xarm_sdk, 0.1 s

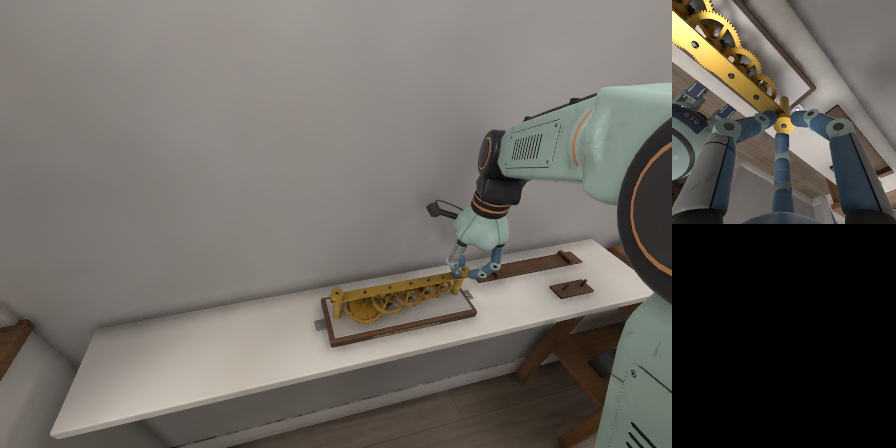R 408 -162 103, -1 1 -100, 26 -97 -1, 20, tips 0 -18 148, 15 9 146, -17 7 147. Base. Camera 65 191 557, 75 -18 -63, -23 -97 0
arm.set_servo_cartesian([407.8, -162.4, 102.8, -179.4, 0.2, 15.2])
arm.set_gripper_position(118)
arm.move_thumb(0.0, -17.8, 147.5)
arm.move_index(15.1, 8.7, 146.0)
arm.move_middle(-17.0, 6.9, 146.6)
base.move(0.0, 0.0, 0.0)

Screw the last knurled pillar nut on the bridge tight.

arm.set_servo_cartesian([407.5, -163.9, 102.2, -179.7, 0.4, 28.0])
arm.set_gripper_position(154)
arm.move_thumb(0.0, -21.3, 147.5)
arm.move_index(18.7, 11.3, 146.0)
arm.move_middle(-20.5, 9.4, 146.5)
